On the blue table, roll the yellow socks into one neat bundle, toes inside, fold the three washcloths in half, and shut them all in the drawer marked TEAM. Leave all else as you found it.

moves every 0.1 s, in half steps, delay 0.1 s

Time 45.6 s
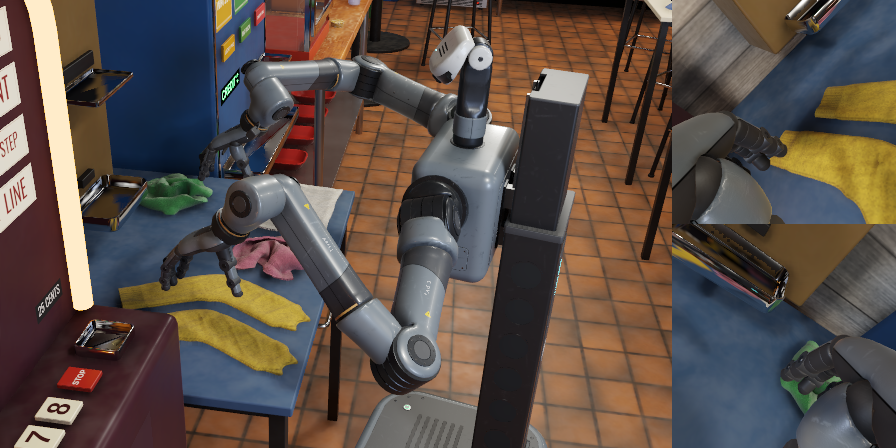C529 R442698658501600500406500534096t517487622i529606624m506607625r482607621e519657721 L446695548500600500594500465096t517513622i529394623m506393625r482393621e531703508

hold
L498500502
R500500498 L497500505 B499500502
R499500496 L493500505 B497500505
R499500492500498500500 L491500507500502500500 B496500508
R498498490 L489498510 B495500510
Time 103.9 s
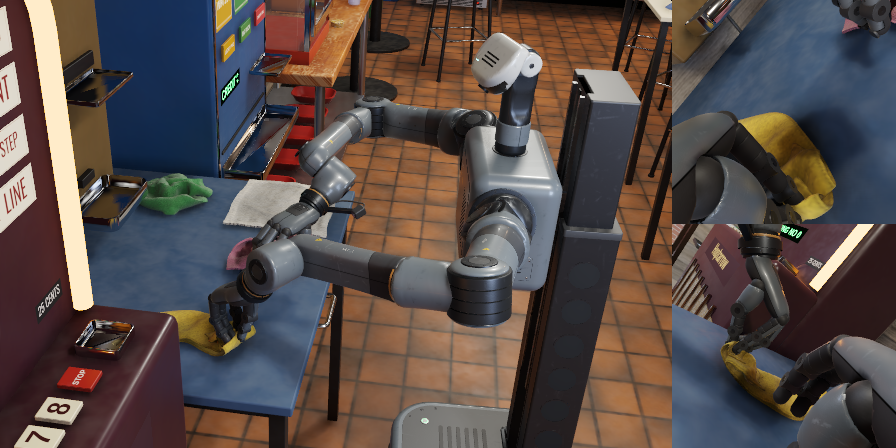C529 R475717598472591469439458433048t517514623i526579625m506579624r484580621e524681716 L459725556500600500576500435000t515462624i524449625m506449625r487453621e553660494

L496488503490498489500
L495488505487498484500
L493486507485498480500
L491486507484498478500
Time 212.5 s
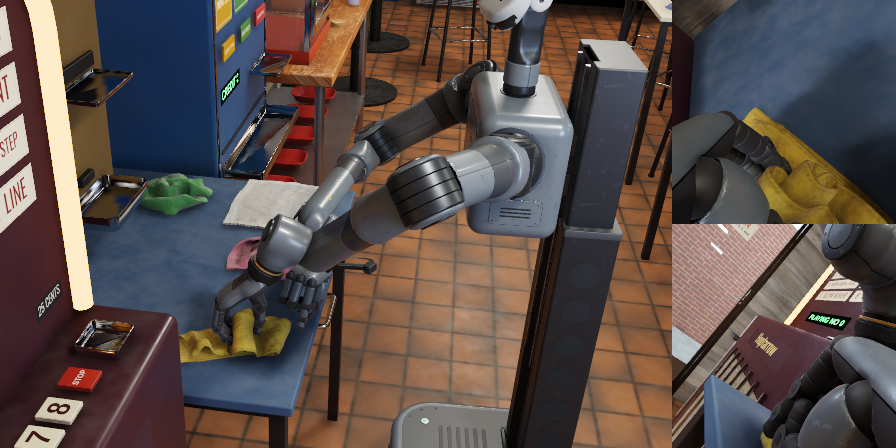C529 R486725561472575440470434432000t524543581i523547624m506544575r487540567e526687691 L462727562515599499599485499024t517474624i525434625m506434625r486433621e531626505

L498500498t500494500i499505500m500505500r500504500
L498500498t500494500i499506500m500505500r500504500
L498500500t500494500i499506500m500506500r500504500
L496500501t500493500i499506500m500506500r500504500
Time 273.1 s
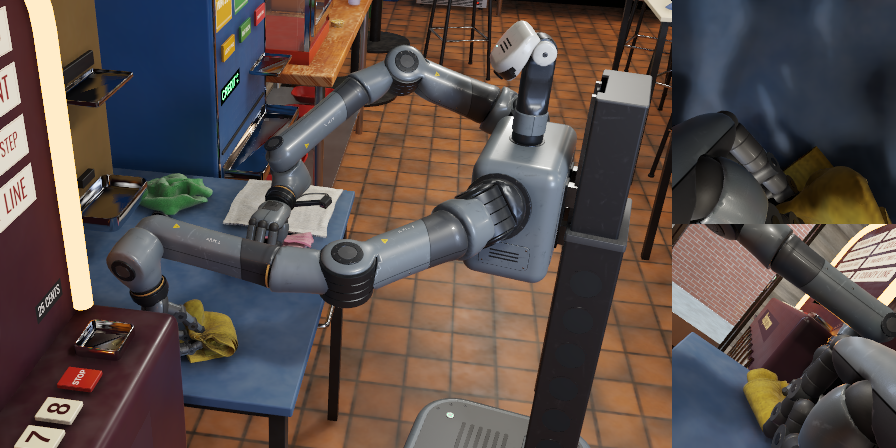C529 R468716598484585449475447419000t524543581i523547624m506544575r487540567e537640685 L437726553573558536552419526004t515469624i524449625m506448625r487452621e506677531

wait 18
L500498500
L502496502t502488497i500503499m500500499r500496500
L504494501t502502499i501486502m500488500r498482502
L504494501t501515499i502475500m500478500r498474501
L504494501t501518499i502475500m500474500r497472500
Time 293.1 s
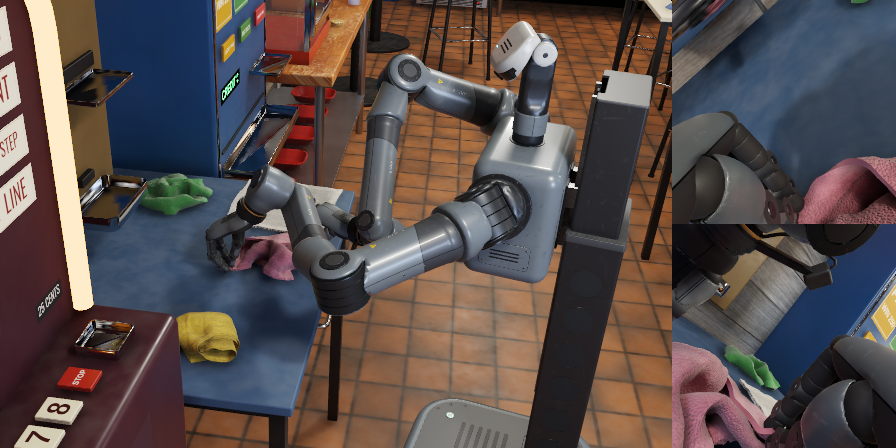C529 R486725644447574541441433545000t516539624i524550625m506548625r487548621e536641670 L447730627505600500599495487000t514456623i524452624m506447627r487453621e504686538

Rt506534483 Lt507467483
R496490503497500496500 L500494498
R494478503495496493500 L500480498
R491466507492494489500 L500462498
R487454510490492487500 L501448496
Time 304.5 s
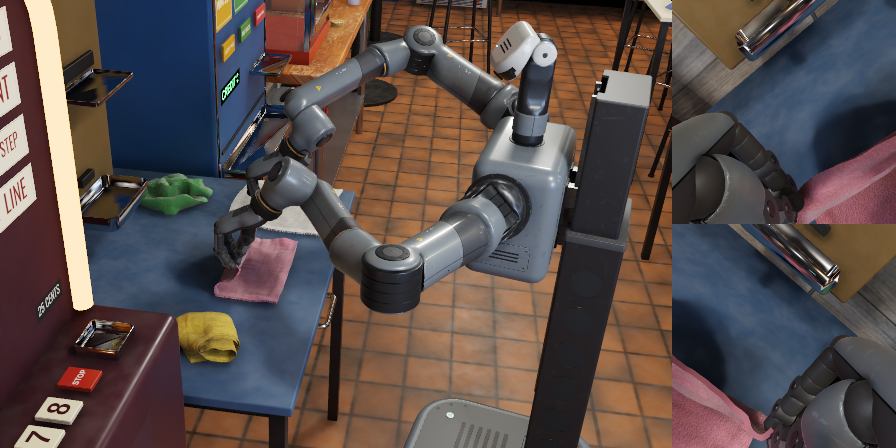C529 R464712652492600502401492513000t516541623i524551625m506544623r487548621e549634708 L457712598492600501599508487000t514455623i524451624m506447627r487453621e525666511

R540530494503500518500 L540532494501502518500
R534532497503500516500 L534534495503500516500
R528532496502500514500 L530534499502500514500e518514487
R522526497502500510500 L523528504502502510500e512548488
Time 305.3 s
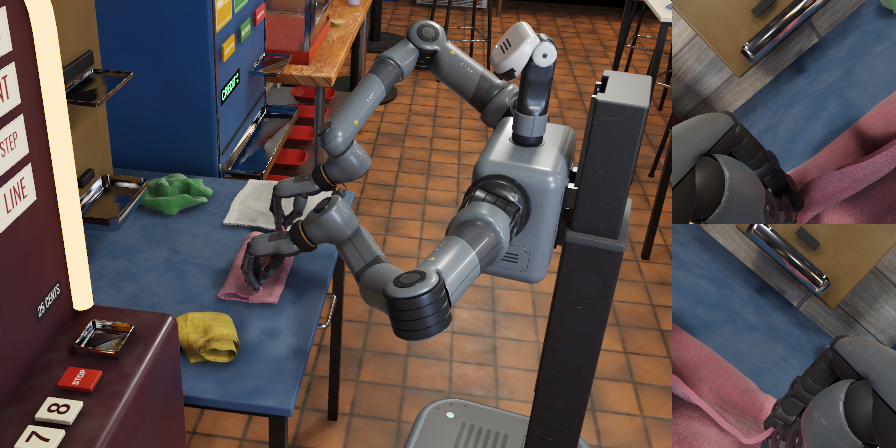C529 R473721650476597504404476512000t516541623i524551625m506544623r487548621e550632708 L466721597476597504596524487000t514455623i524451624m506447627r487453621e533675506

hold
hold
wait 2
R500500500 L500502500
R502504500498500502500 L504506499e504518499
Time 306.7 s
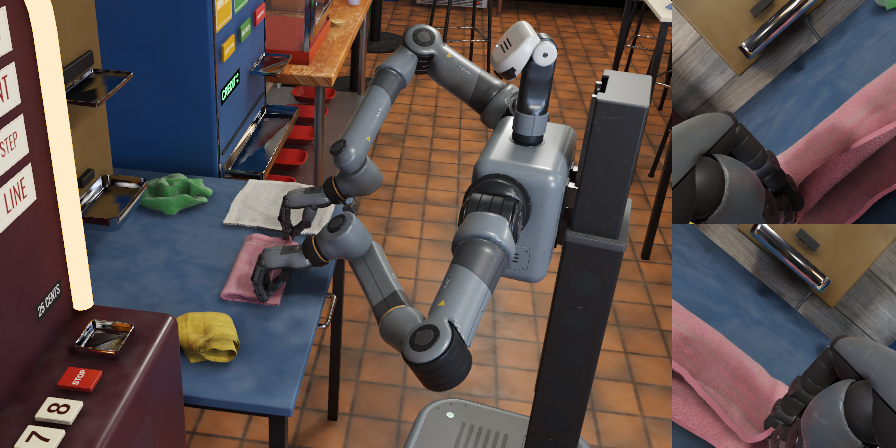C529 R477728650470595504405470512000t516541623i524551625m506544623r487548621e548635708 L470727595470595504595530487000t514455623i524451624m506447627r487453621e543699507

hold
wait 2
Rt505527487i499482492m500497497r500502500 Lt507473486i499513493m500512493r500497501
Rt502508496i500501499m500511502r499507500 Lt504494495i500495500m500498497r499492501
Rt501487500i501515501m500523502r498526502 Lt502518500i502481501m500482499r498477501
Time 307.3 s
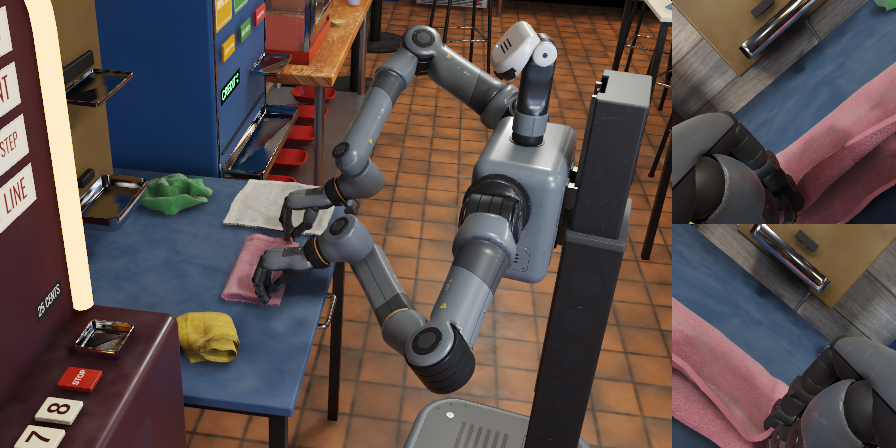C529 R478728650469595504406469512000t516541623i524551625m506545623r487549621e548636708 L470728595469595505594531487000t514454623i524450624m506447627r487451621e544700506

Rt501479501i502523500m500527502r498525500 Lt502522501i502479501m500481498r498475500
Rt502473501i502522499m500523501r498520500 Lt501527502i502481500m500484498
Rt501483500i502518497m500517499r499508498 Lt501517501i502482499m500490499
Rt500494500i501507499m500506500 Lt501512501i501486499m500496500
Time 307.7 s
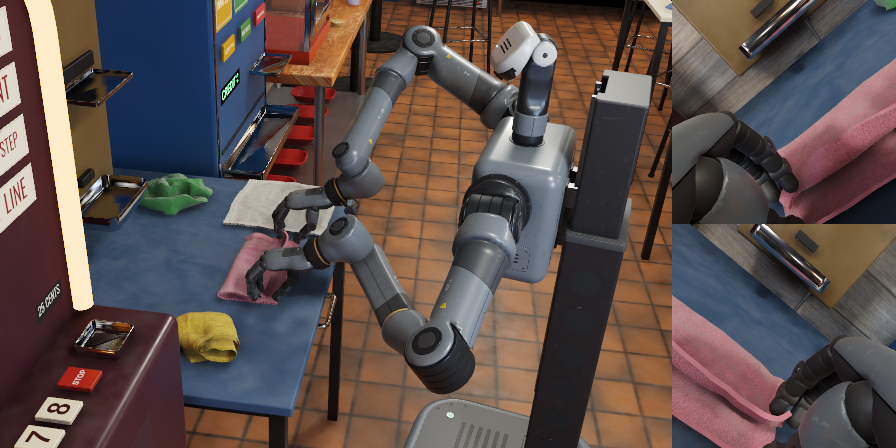C529 R478728650469595504406469512030t517524624i526571625m506571625r485573622e548636708 L470728595469595505594531487026t516472623i526431625m506429625r485427621e544700506

Ri500499500m500501500 Lt501509500i500495500
Rm500498500 Lt501508500i500503500
Rt500501500m500498500 Lt500508500i499506501
hold
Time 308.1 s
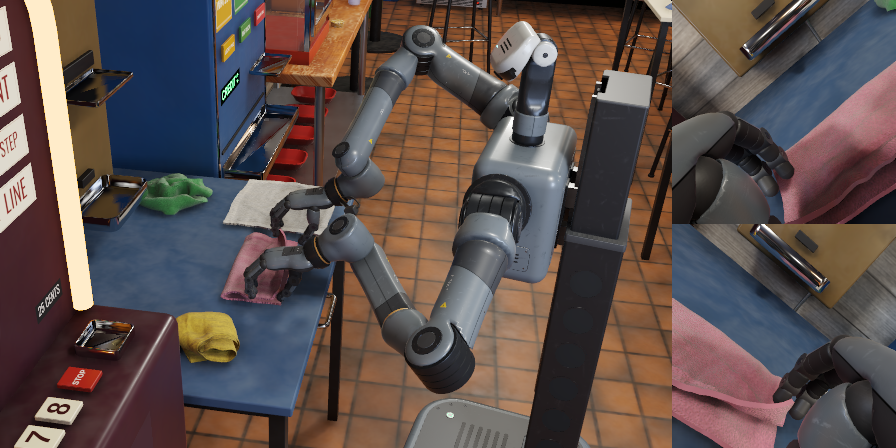C529 R478728650469595504406469512042t517518624i526575624m506576625r485576621e548636708 L470728595469595505594531487041t517481623i526422624m506425625r485425621e544700506

L502504500e507516507
R502500500 L504504501t500506501e516534510
R504500499 L504506501e521544515
R504498499 L504504501e523550519
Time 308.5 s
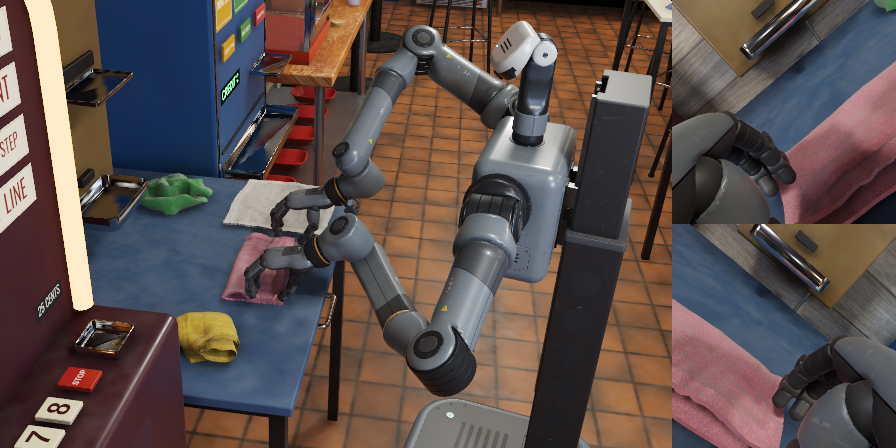C529 R478728650469595504406469512040t517518624i526575624m506575625r485576621e548635708 L470727595469595505594531487041t517482623i526425625m506425625r485425621e546706508

R504498499 L506506501t500505501e524550523
R504500499500500498500 L506504501500500498500e524550525
R502498500499500496500 L504504501499500496500t500504501e521548529
R502496500499500496500 L502502502499500496500e520552535
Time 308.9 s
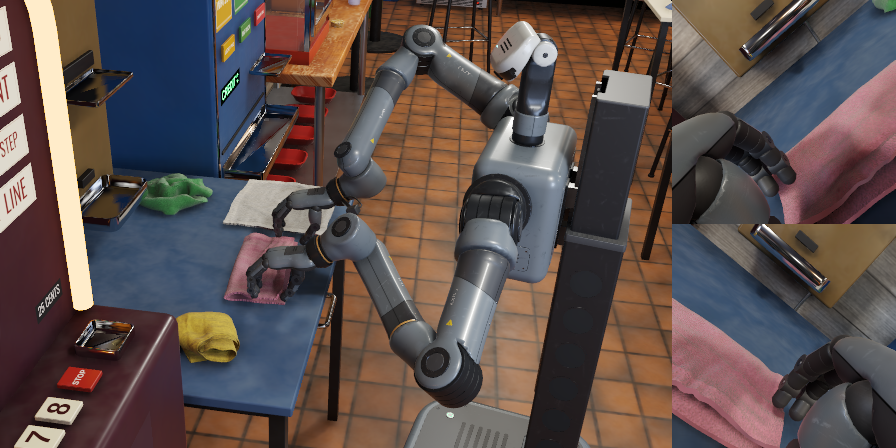C529 R479728650470595504405470512040t517518624i526575624m506575625r485576621e549635708 L471727595470595505594530487042t517483624i526425625m506425625r485425621e551716514

R502492500499500496500 L502498502499500496500e521556545
R500488500499500494500 L502490500499500494500e517560556
R498482500499500492500 L500482502499500492500t500501500e509560567
R498474500500500490500 L498472502498500490500t500498500e486544565
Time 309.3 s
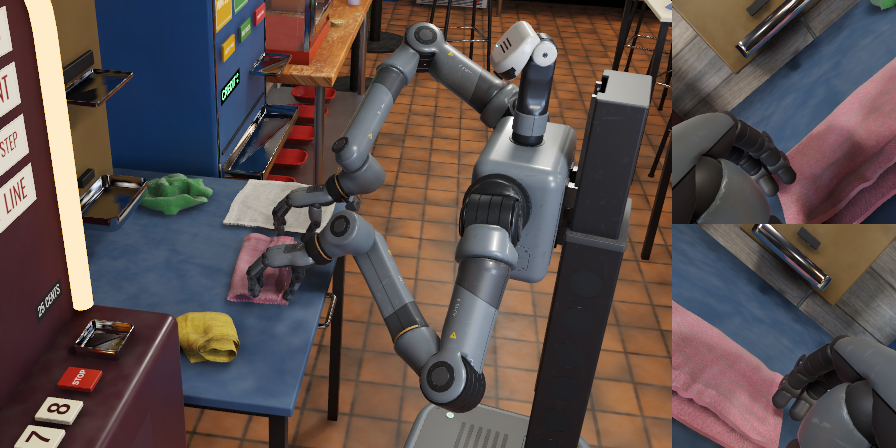C529 R479726650474596503404474513040t517518624i526575624m506575625r485576621e550633709 L472726595474597504596526487044t517486624i526425625m506425625r485425621e554728525

R498464500500500486500 L494464503498500486500t500496500e457518547
R494458501497500480500 L492456501497500482500
R492456501497500478500 L490454500497498478500
R492464501497500482500 L492462501497498482500
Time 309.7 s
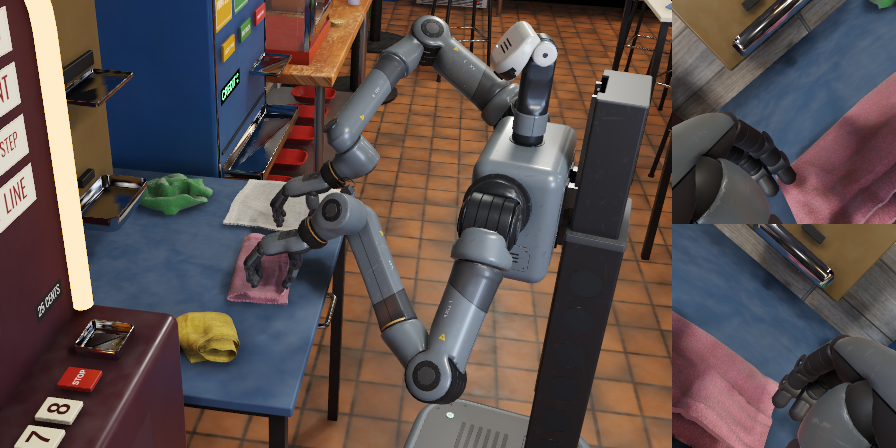C529 R479719650484599503402483513040t517518624i526575624m506575625r485576621e553630709 L471719595483599503598517487041t517483624i526425625m506425625r485425621e546730533

R496482501 Lt500499499
L500494500500500498500
hold
hold
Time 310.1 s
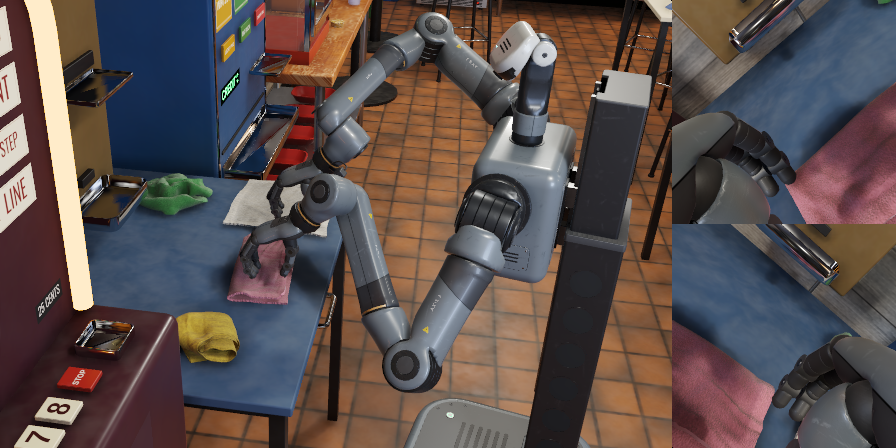C529 R478714650491600502401491513040t517518624i526575624m506575625r485576621e554629710 L471715595492600502599508487040t517481623i526425625m506425625r485425621e538729537

R495494517500502498500t500505500i500496500m500495500r500496500 L494494515t500496500i499506500m500505500r500506500
R490488536 L489486534500500498500
R481482556499504496500i500496500m500495500r500496500 L482480553t500496500m500505500
R475478571497506496500i500499500m500499500r500496500 L475478571497500496500t500501500m500501500
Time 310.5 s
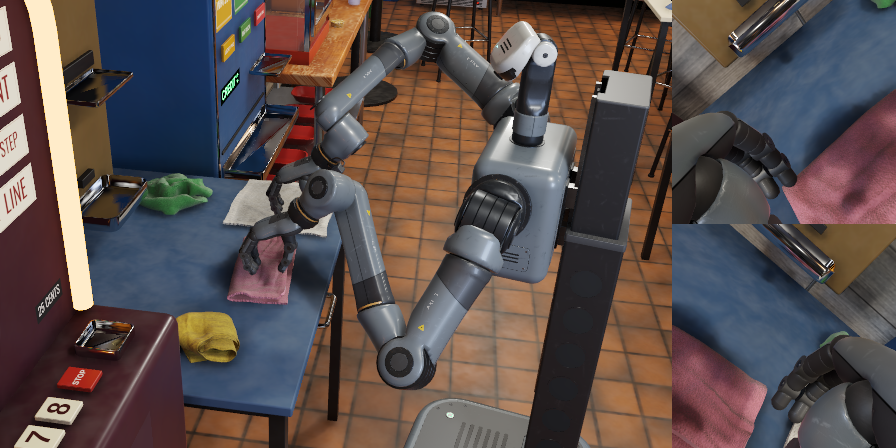C529 R477713653492600502401492514034t517521624i526572624m506572625r485573621e556629712 L470713598492600502599508487033t517479623i526429625m506428625r485429621e534728539

R471478584497506496500t501512497i500494499m500496499 L470478582497500494500t500494499i500505499m500502499
R468482590499506494500t500503499i500499500m500499499 L467480588499500494500t500499500i500500499m500501500
R466486592499508494500t501511498i500494499m500496499e518512525 L466484591499500496500t500497500i500502500m500502500
R466490591499508494500t499495502i500501501m500501501e513512520 L466488589501500496500t501491498i500504499m500504499
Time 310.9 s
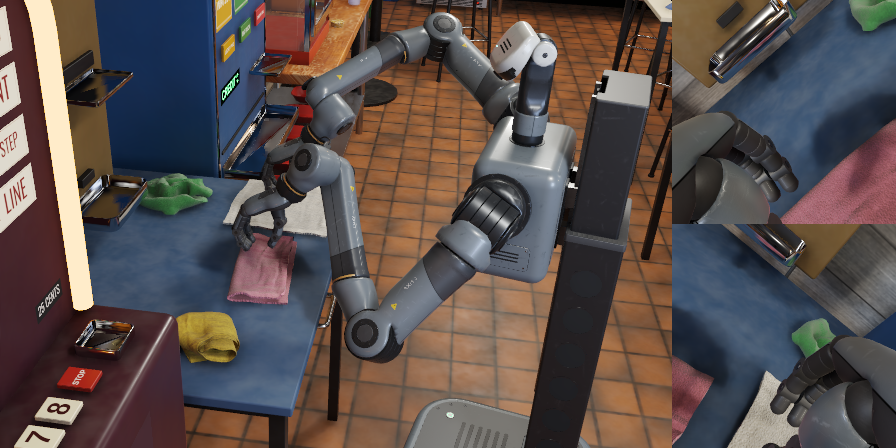C529 R470709673497600501402497519023t518529622i525568624m506568624r485569621e562632721 L463708618497600500599503487027t517475623i525433624m506431624r485431621e516721557

R467494586499508494500m500501501 L465494587501500496500t500499500i500500501m500501500
R467500586499508496500t499494501 L465500587t500502500i500497500m500499500
R465506585500506498500 L465506587500500498500
R465512585500506498500 L463512585t499503501
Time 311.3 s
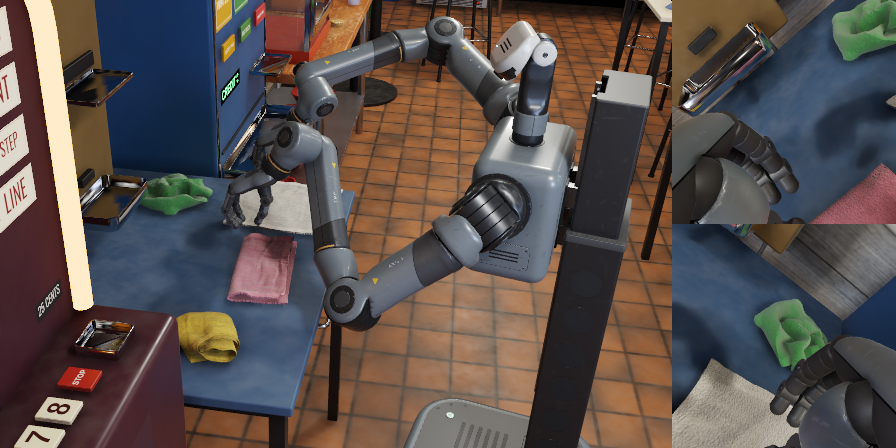C529 R464708689500600500403500524027t517525624i525568625m506569625r485569621e563635724 L456707635500600500599500486023t517473623i525433625m506432624r485431621e511716568

R465520583500506498500 L463522583
R464528581500506498500 L463530583502500500500
R464536579500506498500 L460536581e490470552
R464542577500506500500 L460542579502500500500
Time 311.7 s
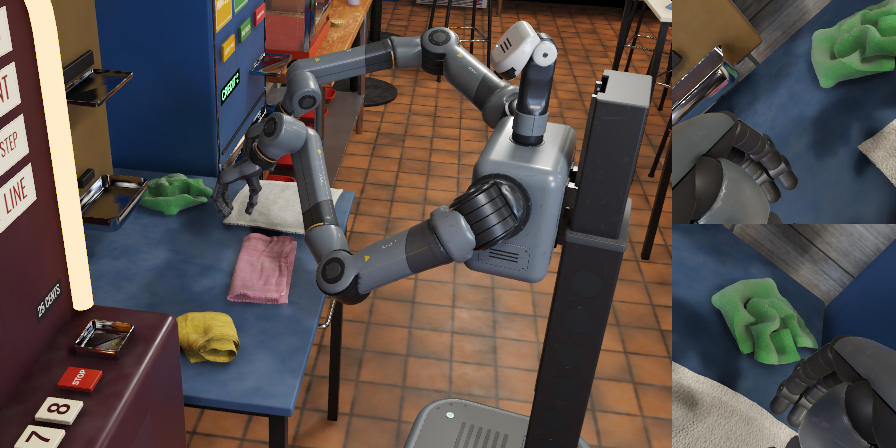C529 R456712708502600499404502528027t517525623i525569625m506569625r485569621e561642726 L448711654502600499599498486028t516476624i526431624m506431624r485431621e507710581

R467544570500506500500 L463544573
R469542562500506500500 L468544564502500500500
R477536546500504500500 L475536548e497476535
R483528533500502500500 L481528533e493476517
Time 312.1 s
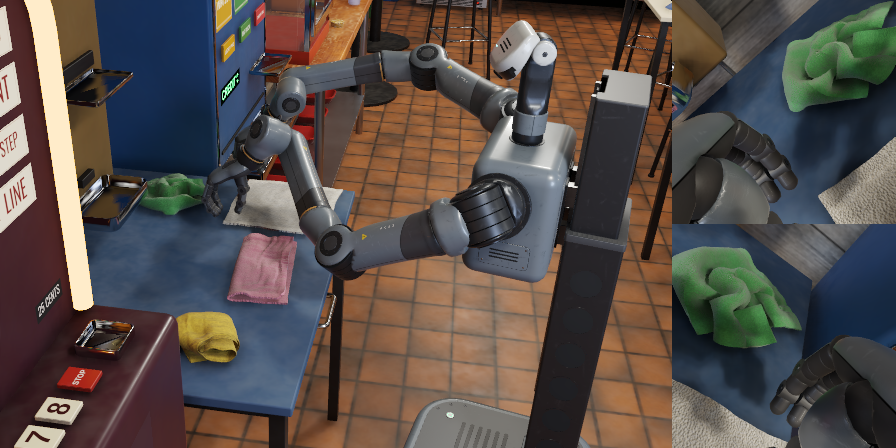C529 R448721723503600499405504532027t517525623i525569625m506569625r485569621e556652725 L441720670503600499599497486028t516476624i526431624m506431624r485431621e506703593

R491512518 L488516514e493484505
hold
hold
hold
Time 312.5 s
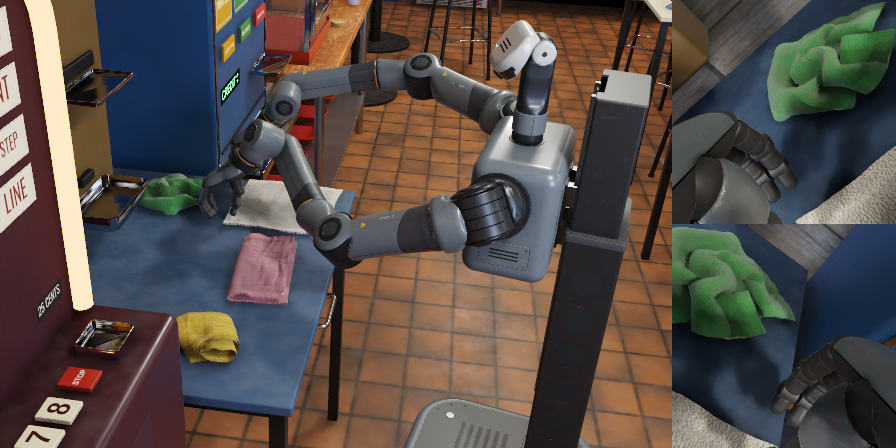C529 R446725728503600498406504533027t517525623i525569625m506569625r485569621e554656724 L438724675503600499599497486028t516476624i526431624m506431624r485431621e505699595

R500504500 L500504502500500500500
R500508500 L501508504
R502512500 L501512504
R502516500 L500516502
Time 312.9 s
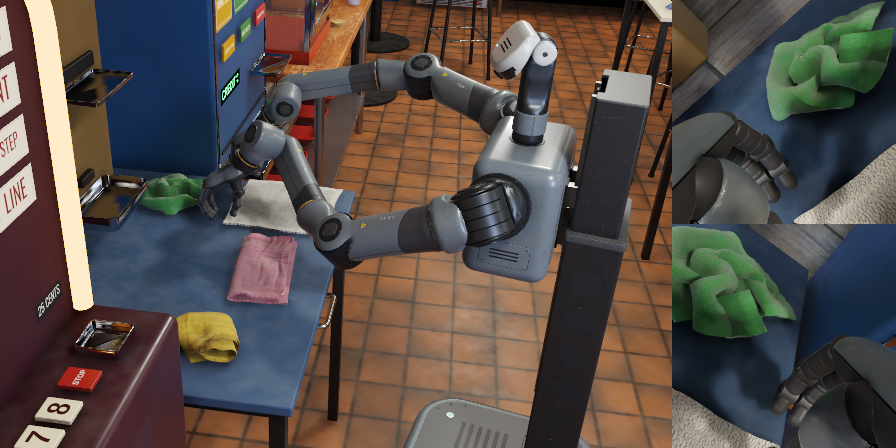C529 R446726728503600499406504533027t517525623i525569625m506569625r485569621e554657724 L438725675503600499599497486028t516476624i526431624m506431624r485431621e505699596

R502518500 L500520502
R500516500 L501520504
R500514500 L501514504
R500510498 L500510502e495498495
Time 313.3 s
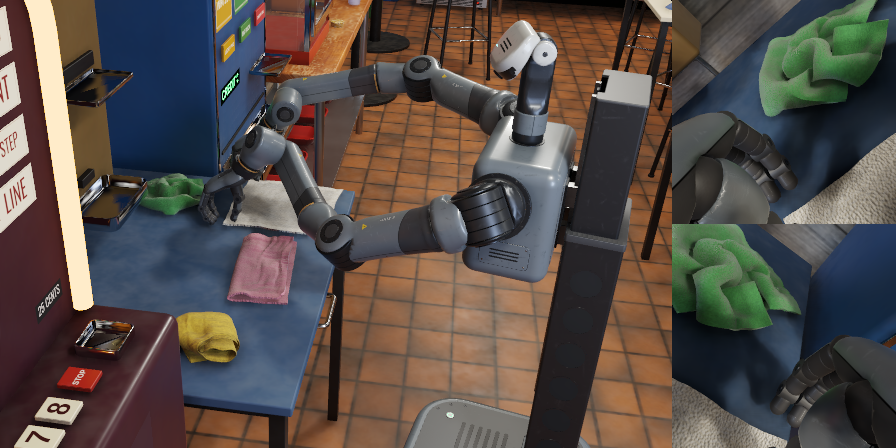C529 R446729728503600499406504533027t517525623i525569625m506569625r485569621e554658725 L438729676503600499599497486028t516476624i526431624m506431624r485431621e506701596

Le495496493
Lt501500500
R500500500
hold
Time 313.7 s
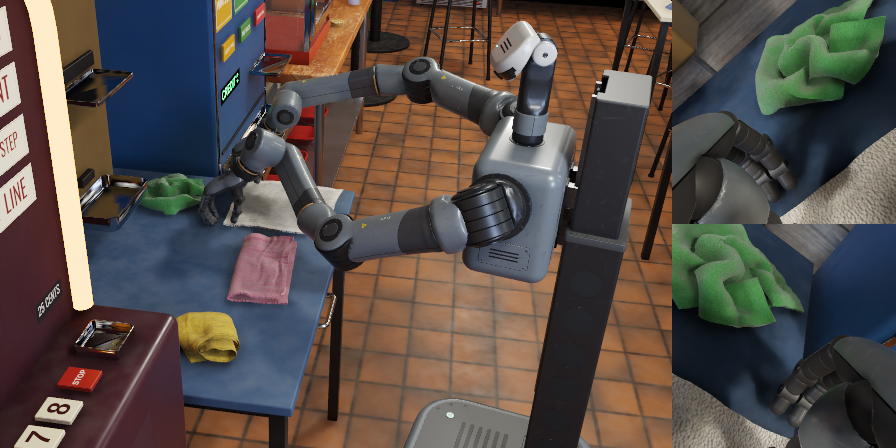C529 R446730727503600499406503533027t517525623i525569625m506569625r485569621e553659724 L438730676503600500599497486028t516476624i526431624m506431624r485431621e506700595

hold
hold
R500502500 L500502500
R500506500 L500504500
hold
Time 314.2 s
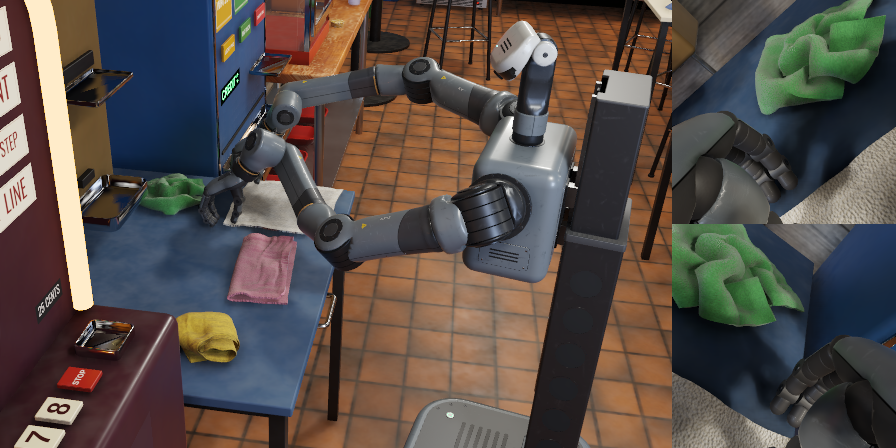C529 R446731728503600499406503533027t517525623i525569625m506569625r485569621e553659724 L438730676503600500599497486028t517476624i526431624m506431624r485431621e506700595

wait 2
R500502500
hold
R500504500
hold
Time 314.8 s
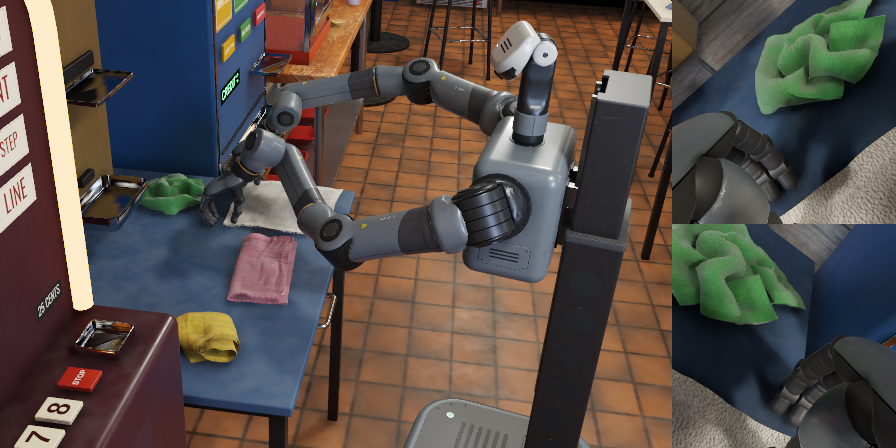C529 R446731727503600499406503533027t517525623i525569625m506569625r485569621e553660724 L438730676503600500599497486028t517476624i526431624m506431624r485431621e506700595

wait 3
R500504500
Rt500499501
hold
hold
Rt500505500i499494500m500495500r500496500 Lt500495500i500504500m500504500r500506500
Rt500506500
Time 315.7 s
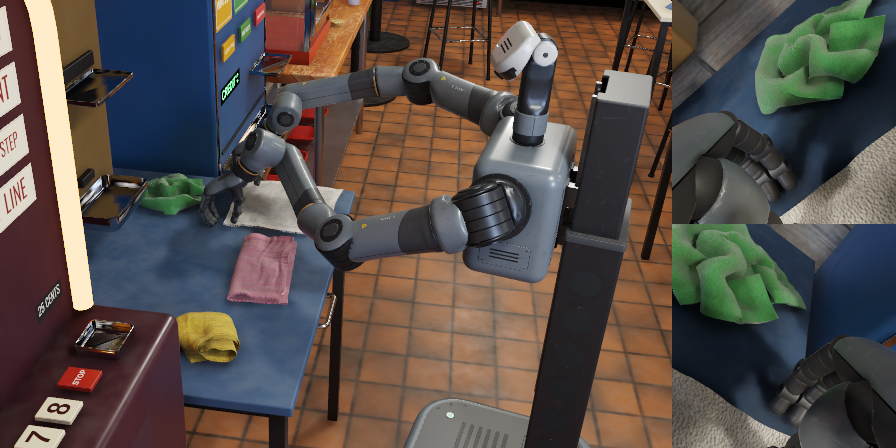C529 R446732727503600499406503533027t517525624i525568625m506569625r485569621e553660724 L438730676503600500599497486028t517475623i526431624m506431624r485431621e506700595

Rt500507500i499494500m500494500r500496500 Li500504500m500504500r501506500
R498504500t500506500i499494500m500494500r500496500 Lt500496500i500504500m500505500r501506500
Rt500506500i499494500m500494500r500496500 Lt500496500i500504500r501506500
Rt500507500i499494500m500494500r500496500 Lt500496500i500504500m500505500r501506500
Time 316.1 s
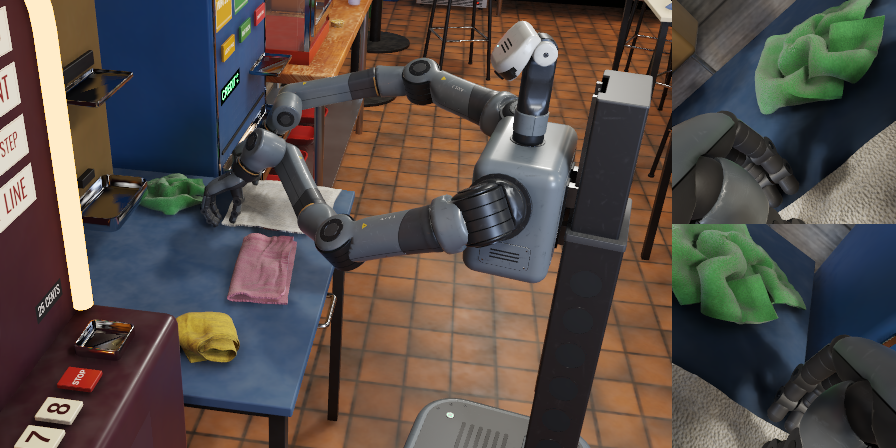C529 R446732727503600499406504533012t516532624i525560625m506560625r486563621e553660724 L439730676503600500599497486017t516471624i525437624m506438624r486440621e506700596

Rt501507499i499493499m500494499r500496500 Lt500495500i500504500m500505500r501506500
Rt501508499i499493499m500494499r500496500 Lt500495500i500504500m500505500r501506500
Rt501508499i499493500m500494500r500496500 Lt500495500i500504500m500505500r501506499
Rm500495500r500496500 Lt500494500i500505500m500505500r501506499
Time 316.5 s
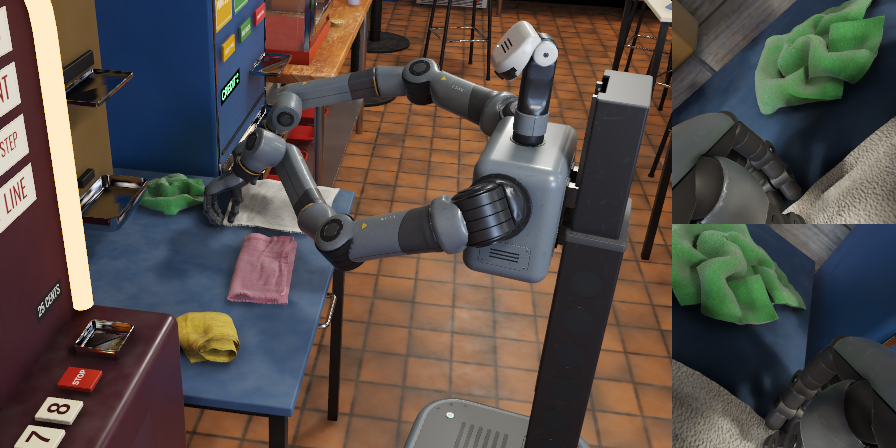C529 R446731727503600499406503533000t517537624i524553625m506554625r486558621e553660724 L439730676503600500599497486008t516467624i525441625m506443625r487447621e506700596

Rt500502499i499494499m500495500r500496500 Lt500494500i500505500m500505500r500505500
Rt500504499i500497499m500499499r500495500 Lt500493499i500505500m500505500
Rt502517495i499491497m500496498r501492500 Lt500492499i499506500m500505500r500502500
Rt504529488i499485493m500493496 Lt501497499i499506499m500505500
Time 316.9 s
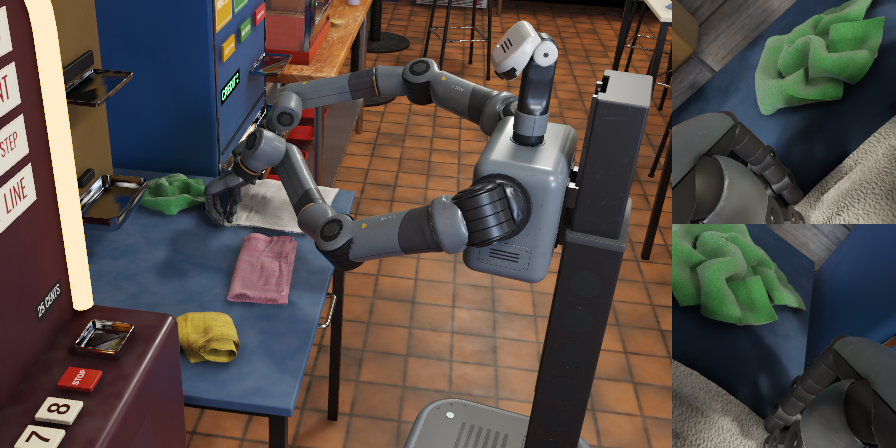C529 R446731727503600499406503533000t516537624i524551625m506551625r487554621e553660724 L439730677503600500599497486001t516464624i524445625m506448625r487452621e506700596

Rt505536482i498480490m500491495 Li499508498
Rr500498500 Lt502483494i499510496m500505497
Lt504470488i499516493m500507495
Rm500491495 Lt505461482i498521490m500510494
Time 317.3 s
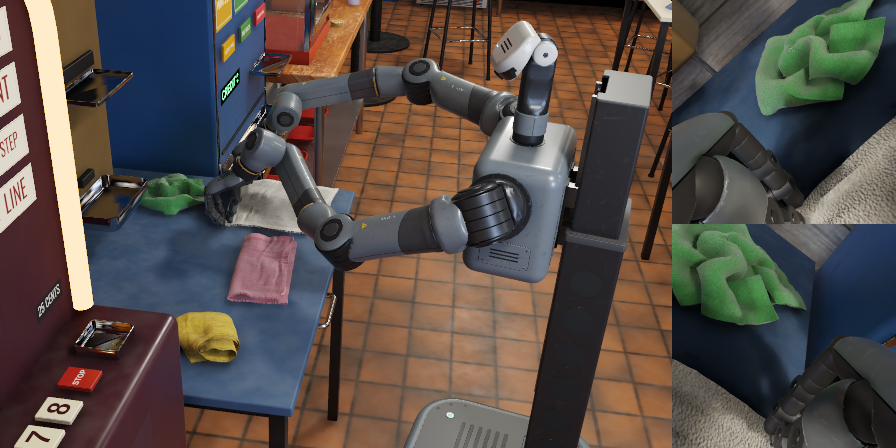C529 R446732727503600499406503533000t515545622i524550625m506550624r487548621e553660724 L439730676503600500599497486000t516462624i524448625m506451624r487452621e506700596

hold
hold
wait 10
R502498502 L500498498
R504492501 L502492498
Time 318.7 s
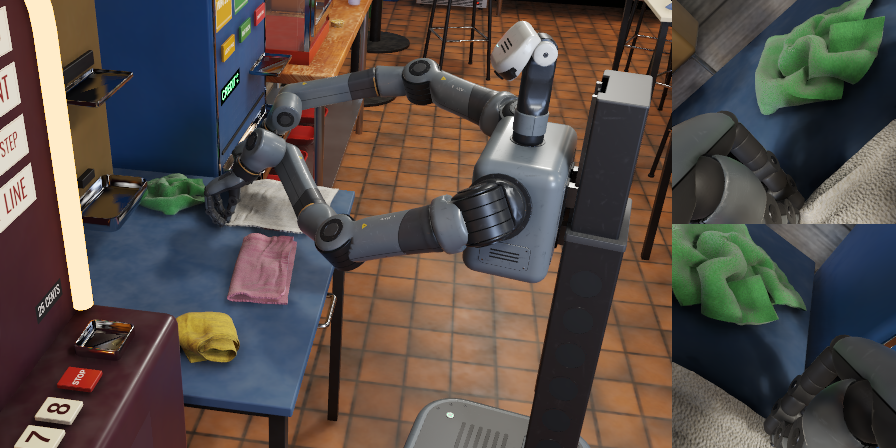C529 R446732727503600499406503533000t515545622i524550625m506550624r487548621e553660724 L439730676503600500599497486000t515459623i524450624m506450625r487452621e506700595

R504484501 L506484499
R506478499500498500500 L508478499
R508472499 L510472498
R510470498500498500500 L510470498
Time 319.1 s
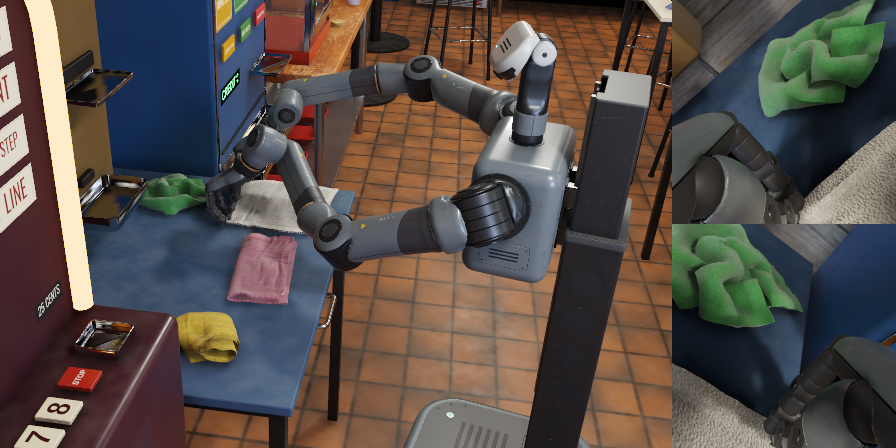C529 R448728727503600499405504532000t515545622i524550625m506550624r487548621e555657726 L440727676503600499599497486000t514457623i524452624m506450625r487452621e505700595

R508472499500496500500 L508472499
R508476499 L508476499
R506482499t505519492i499489494m500494497r500504500 L506480499
R504486499 L504486497
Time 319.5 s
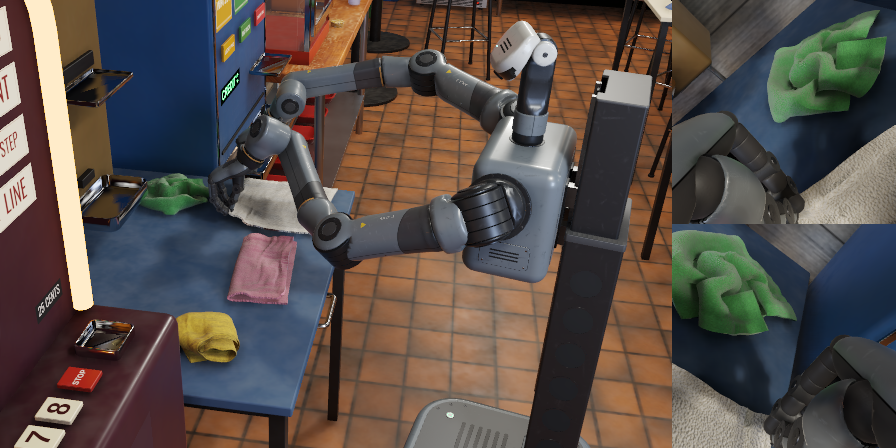C529 R449722727503600499405503531000t515545622i524550625m506550624r487548621e557654727 L442721676503600500599497486000t514457623i524452624m506450625r487452621e505699595

R502492500t504515494i499490496m500496498
Rt502511495i499493497m500497499 L500498500
Rt501504498i500496499m500499500 L500500500
Rt500498500i500499500m500501501
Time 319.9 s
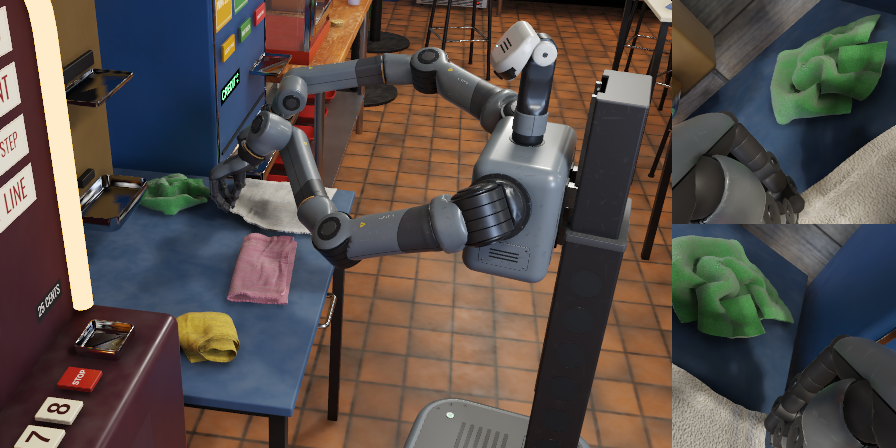C529 R450721727503600499405503531000t516544623i524552625m506551625r487552621e558654727 L442720676503600499599497486000t514457623i524452624m506450625r487452621e505698595

Rt500499499m500501500
Ri500499499
Rt500502499
R498500500t501500500i500501500m500502501r500501500
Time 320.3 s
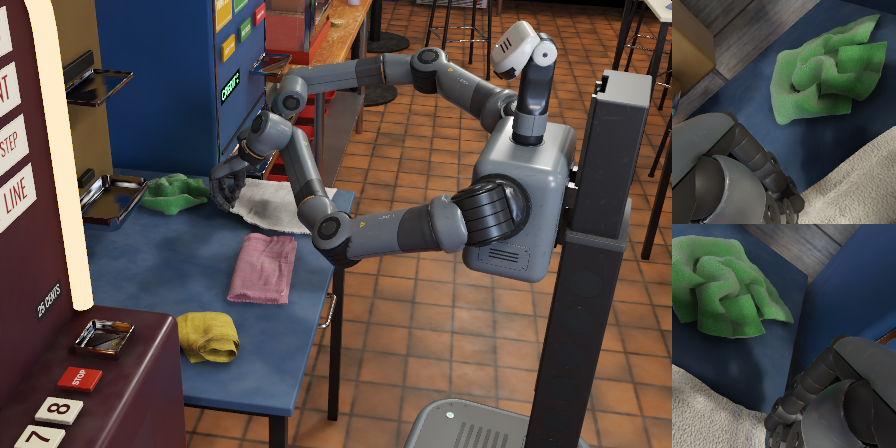C529 R450721727503600499405504531000t515542622i524552625m506551625r487552621e558654727 L442720676503600499599497486000t514457623i524452624m506450625r487452621e505698595

R494502499t500492501i501508501m500509501r499508501
R491504497500504498500t500483501i501516502m500512501r499515501
R487506496500506498500t500482500i502517501m500516500r499513500
R483508497500506498500t500488500i501512499
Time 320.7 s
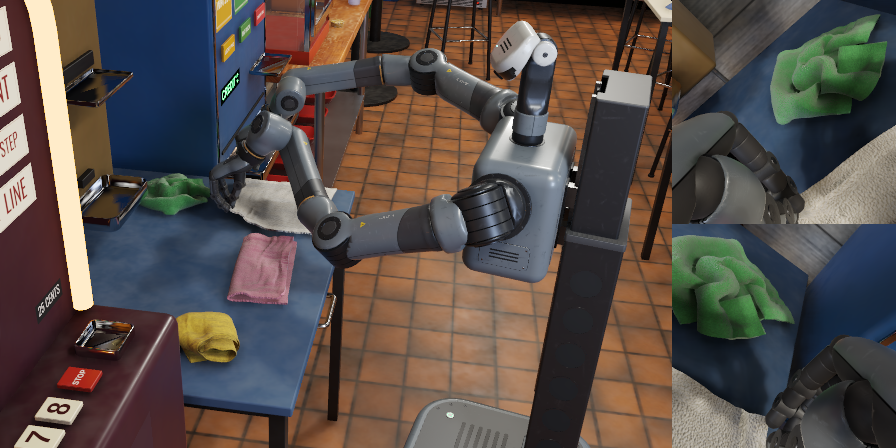C529 R448722727504600498406504532013t516532623i525562626m506561625r486562622e555655725 L442720676503600499599497486000t514457623i524452624m506450625r487452621e504698595

R483512497500506498500t501495500i500505498r499505499
R485514496500508498500i500501499
R488514498500508498500r500503500
R490514500500508498500
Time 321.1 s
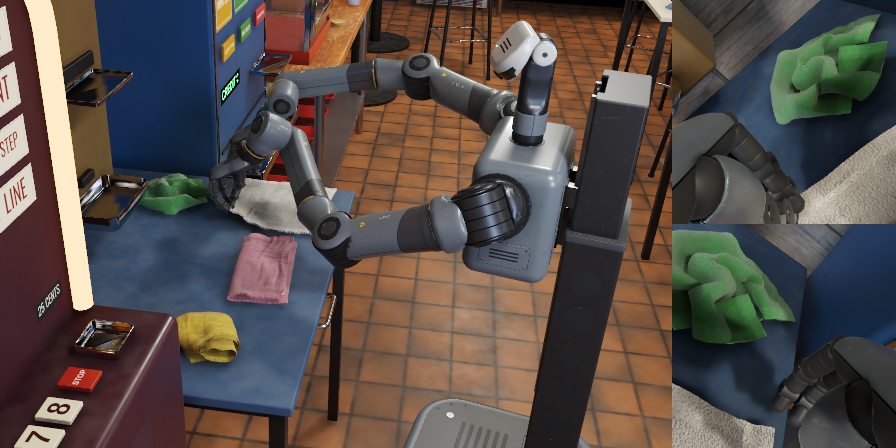C529 R445724726505600498407506537030t516524623i526570625m506570625r486568621e552657723 L442720676503600499599497486000t514457623i524452624m506450625r487452621e505698595

R492516499i500499500m500499500
R492518501m500499499
R494516501
R496512501
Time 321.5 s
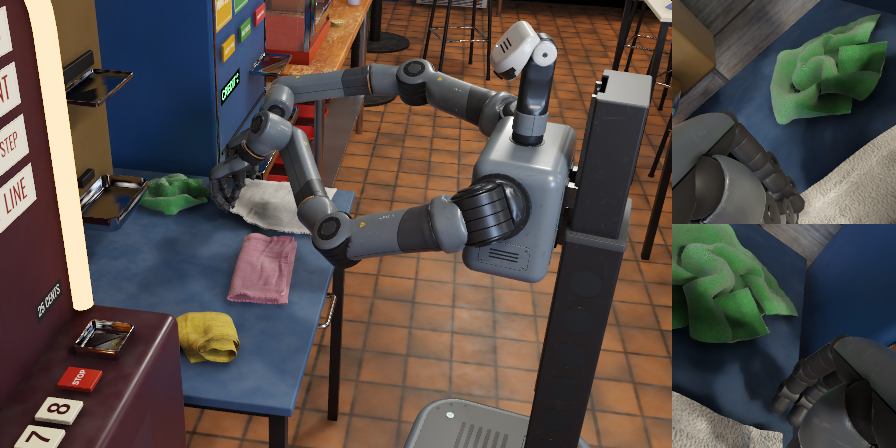C529 R443728726506600497409507540029t516524623i526570625m506569625r485569621e549659720 L442720675503600499599497486000t514457623i524452624m506450625r487452621e505698595

R498510498
R500508500
hold
hold
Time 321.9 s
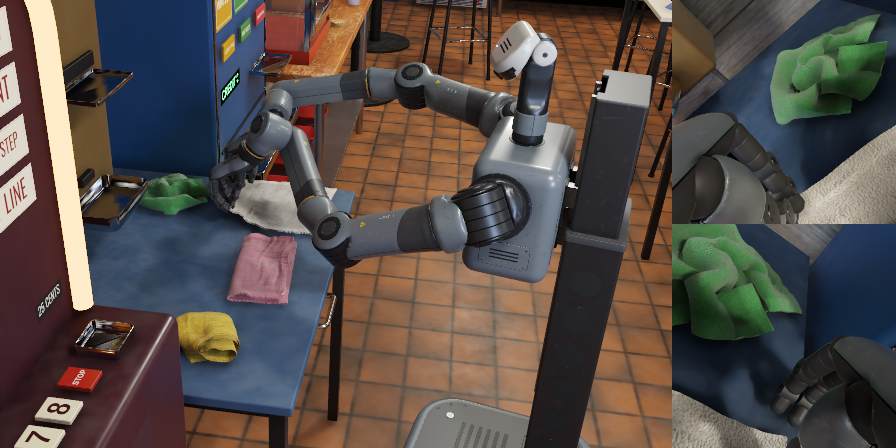C529 R442730726506600497408507540029t516524623i526569625m506569624r485569621e548661719 L442720675503600499599497486000t514457623i524452624m506450625r487452621e505698595

hold
R500502500
R502504500
R504508497500500502500
R504508499501500504500
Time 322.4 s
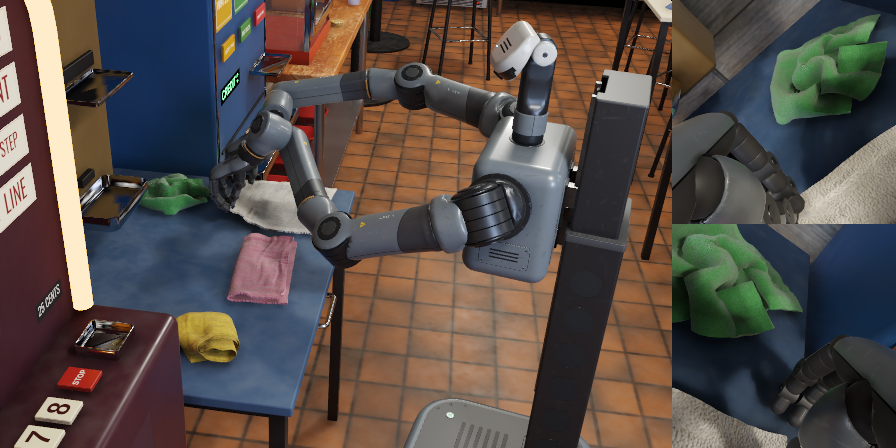C529 R443731726506600497408507540029t516524623i526569625m506569624r485569621e548661719 L442720676503600499599497486000t514457623i524452624m506450625r487452621e505698595

R504506499
R502504500500500502500
hold
Rt500501501
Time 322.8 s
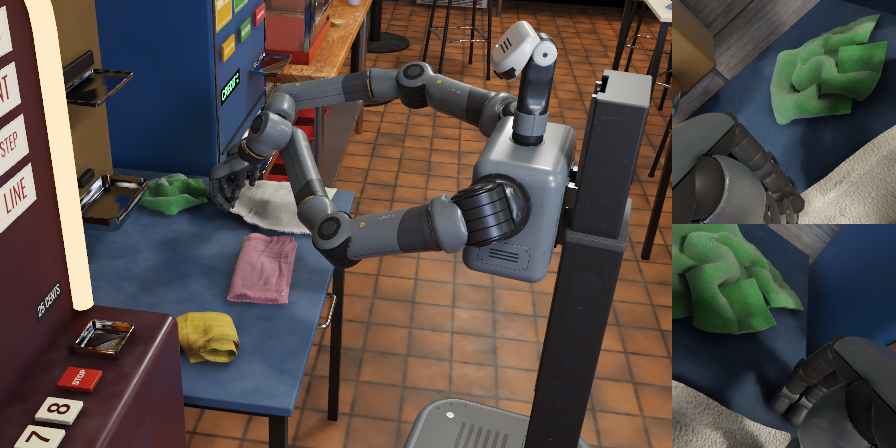C529 R443732726504600498408504540028t516524623i526569625m506569624r485569621e550661721 L442720675503600499599497486000t514457623i524452624m506450625r487452621e504698595

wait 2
R500504500t501503500i500496500m500498500r500497500
Rt500506500i499494500m500496501r500495500
hold
Rt500506500i499494500m500495500r500495500
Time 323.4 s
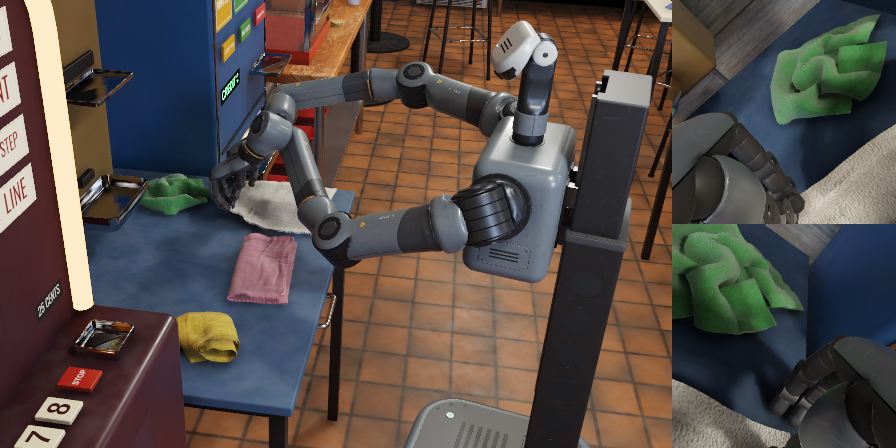C529 R443732726504600498408505540024t517526624i525566625m506567625r486567621e550661721 L442720675503600499599497486000t514457623i524452624m506450625r487452621e505698595

R500504500t500506500i499494500m500494500r500495500
Rt501506499i499494499m500494499r500495500
Rt501507499i499493499m500494499r500495500
Rt501507500i499494500m500494500r500495500
